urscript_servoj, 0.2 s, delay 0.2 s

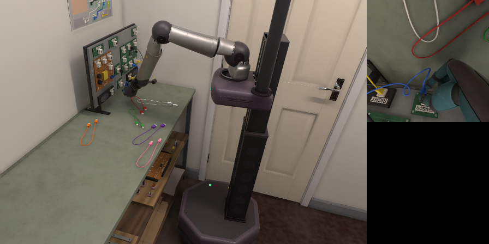R joints -10 77 -26 83 -132 18 13, 671 -216 939, 67 -74 -5, 7 12 -99, 2, tips 17 34 125, 16 56 126, 6 45 63, -10 43 55, -22 42 50. Torso joints 865. Base. Camera 144 1252 1667, 9 -84 -53, -99 -15 7
servoj([-0.1741, 1.3426, -0.4465, 1.4468, -2.3089, 0.3212, 0.2247])
rq_move(250)
set_thumb([0.017, 0.034, 0.125])
set_index([0.016, 0.056, 0.126])
set_middle([0.006, 0.045, 0.063])
set_ring([-0.010, 0.043, 0.055])
set_little([-0.022, 0.042, 0.050])
set_torso([0.865])
set_base([0.000, 0.000, 0.0000])

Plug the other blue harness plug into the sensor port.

servoj([0.0092, 1.2777, -0.2386, 1.4879, -2.6072, 0.4592, 0.3767])
rq_move(255)
set_thumb([0.019, 0.050, 0.120])
set_index([0.019, 0.040, 0.120])
set_ring([-0.010, 0.044, 0.055])
set_base([0.000, 0.000, 0.0001])
